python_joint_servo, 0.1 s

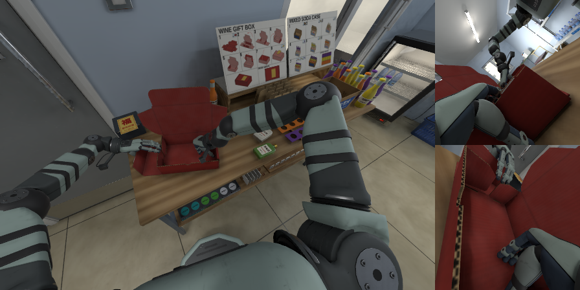R joints 113 25 50 107 29 17 -44, 523 -55 813, 3 2 -100, 86 51 3, 49, tips -10 -21 93, 18 39 105, 4 42 104, -10 46 102. L joints 85 36 60 51 -20 -79 -96, 553 159 839, -8 -56 -82, 14 81 -57, 81, tips 13 13 102, 18 -88 105, 4 -90 105, -11 -90 102. Torso joints 640. Base. Camera 124 -20 1367, 59 -17 -79, -28 -96 0
right.servo_j([1.978, 0.438, 0.873, 1.874, 0.513, 0.299, -0.765])
right.gripper.move(0.049)
right.move_thumb(-0.010, -0.021, 0.093)
right.move_index(0.018, 0.039, 0.105)
right.move_middle(0.004, 0.042, 0.104)
right.move_ring(-0.010, 0.046, 0.102)
left.servo_j([1.486, 0.628, 1.040, 0.883, -0.353, -1.382, -1.683])
left.gripper.move(0.081)
left.move_thumb(0.013, 0.013, 0.102)
left.move_index(0.018, -0.088, 0.105)
left.move_middle(0.004, -0.090, 0.105)
left.move_ring(-0.011, -0.090, 0.102)
torso.move(0.640)
base.move(0.000, 0.000, 0.000)

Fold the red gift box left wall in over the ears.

right.servo_j([1.956, 0.428, 0.861, 1.861, 0.510, 0.292, -0.777])
right.gripper.move(0.054)
right.move_thumb(-0.009, -0.022, 0.093)
right.move_index(0.019, 0.048, 0.107)
right.move_middle(0.004, 0.046, 0.106)
right.move_ring(-0.011, 0.047, 0.102)
left.servo_j([1.481, 0.623, 1.046, 0.877, -0.351, -1.384, -1.682])
left.move_thumb(0.013, 0.010, 0.104)
left.move_index(0.018, -0.089, 0.105)
torso.move(0.639)
